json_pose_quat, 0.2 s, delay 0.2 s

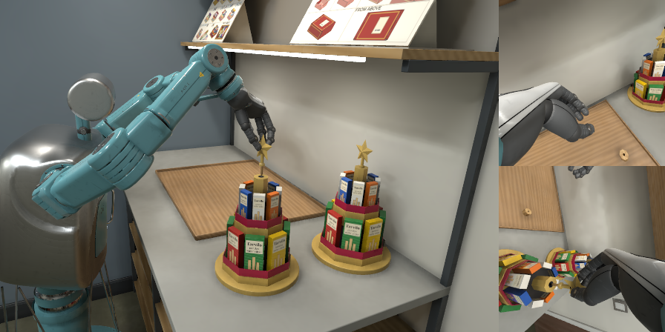R 595 -328 344, 24 -44 -87, 82 56 -6, 6, tips 15 34 124, 21 56 125, 4 54 126. L 668 31 302, 9 -34 -94, -97 -23 0, 18, tips 16 -30 124, 21 -63 125, 4 -63 126. Base. Camera 379 -1129 568, 22 92 -32, 98 -22 3
{"right": {"position": [0.595, -0.328, 0.344], "rotation": [0.212, 0.445, 0.858, -0.144], "gripper": 0.006, "thumb": [0.015, 0.034, 0.124], "index": [0.021, 0.056, 0.125], "middle": [0.004, 0.054, 0.126]}, "left": {"position": [0.668, 0.031, 0.302], "rotation": [0.110, 0.772, -0.609, 0.143], "gripper": 0.018, "thumb": [0.016, -0.030, 0.124], "index": [0.021, -0.063, 0.125], "middle": [0.004, -0.063, 0.126]}, "base": [0.000, 0.000, 0.000]}

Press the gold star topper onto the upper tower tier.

{"right": {"position": [0.593, -0.328, 0.337], "gripper": 0.000, "thumb": [0.015, 0.046, 0.122], "index": [0.021, 0.050, 0.123], "middle": [0.004, 0.048, 0.123]}, "left": {"middle": [0.004, -0.064, 0.125]}}
